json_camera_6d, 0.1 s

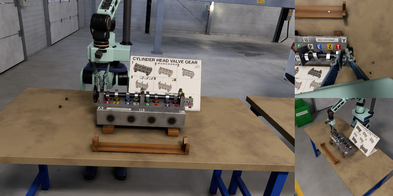R -208 -52 1063, -7 92 39, -95 6 -31, 12. Base. Camera 1387, 7 -92 -39
{"arm": {"position": [-0.208, -0.052, 1.063], "rotation": [0.307, 0.394, -0.866, -0.949, 0.058, -0.310], "gripper": 0.012}, "base": [0.000, 0.000, 0.000]}

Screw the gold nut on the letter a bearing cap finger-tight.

{"arm": {"position": [-0.208, -0.052, 1.062], "rotation": [0.285, 0.397, -0.872, -0.956, 0.052, -0.288], "gripper": 0.007}, "base": [0.000, 0.000, 0.000]}
